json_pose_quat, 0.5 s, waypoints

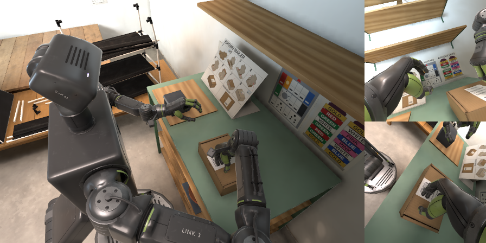R 435 -125 900, -2 -29 -96, 7 96 -29, 31, tips 15 24 124, 24 69 126, 6 70 126, -10 40 66, -22 39 59. L 431 116 971, 75 -47 -46, -54 -3 -84, 40, tips 15 -19 124, 24 -74 125, 6 -74 125, -10 -40 66, -21 -39 59. Base. Camera 131 -437 1611, 26 62 -74, 92 -40 -1
{"right": {"position": [0.435, -0.125, 0.900], "rotation": [0.005, -0.035, -0.989, 0.145], "gripper": 0.031, "thumb": [0.015, 0.024, 0.124], "index": [0.024, 0.069, 0.126], "middle": [0.006, 0.070, 0.126], "ring": [-0.010, 0.040, 0.066], "little": [-0.022, 0.039, 0.059]}, "left": {"position": [0.431, 0.116, 0.971], "rotation": [0.174, -0.527, 0.674, -0.487], "gripper": 0.040, "thumb": [0.015, -0.019, 0.124], "index": [0.024, -0.074, 0.125], "middle": [0.006, -0.074, 0.125], "ring": [-0.010, -0.040, 0.066], "little": [-0.021, -0.039, 0.059]}, "base": [0.000, 0.000, 0.000]}

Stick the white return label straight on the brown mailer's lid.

{"right": {"position": [0.412, -0.244, 0.971], "index": [0.024, 0.070, 0.126], "ring": [-0.010, 0.040, 0.067], "little": [-0.021, 0.039, 0.059]}, "left": {"rotation": [0.175, -0.527, 0.674, -0.488], "index": [0.024, -0.075, 0.125], "ring": [-0.010, -0.040, 0.065]}}
